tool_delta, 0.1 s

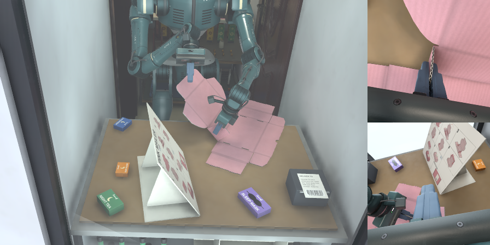R 52 675 1270, 1 57 -82, -100 0 -1, 0. L 173 904 1253, -31 94 15, 43 0 90, 2. Base. Camera 1769, 2 57 82, 100 -4 0

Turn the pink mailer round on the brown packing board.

R500499502500500500501 L481490500507500481499 B500500500
